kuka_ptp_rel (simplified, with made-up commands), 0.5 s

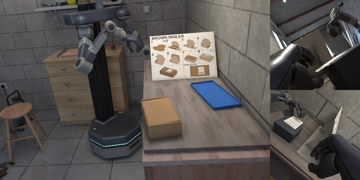R joints 44 60 -51 118 74 -88 8, 422 -80 1020, 3 20 -98, 65 74 17, 15, tips 15 32 124, 21 62 126, 4 62 125, -13 63 122, -28 65 109. L joints 39 38 -11 53 105 -109 -86, 502 238 918, 17 -85 -50, -10 49 -87, 39, tips 15 -20 125, 21 -74 125, 4 -74 125, -13 -74 122, -28 -77 109. Torso joints 526. Base. Camera 1398 -1197 1390, -61 68 -41, 76 64 -9

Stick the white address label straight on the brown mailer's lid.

R: GRIP(15.5)
L: PTP_REL {A1 -0.07, A2 -0.01, A3 -0.01, A4 -0.11, A5 -0.03, A6 0.04, A7 -0.12}
L: GRIP(15.5)
L: SET_thumb({thumb_x 5.4, thumb_y -21.6, thumb_z -0.5})
L: SET_index({index_x 1.4, index_y 10.4, index_z -0.2})
L: SET_ring({ring_x 0.0, ring_y -1.1, ring_z 0.0})
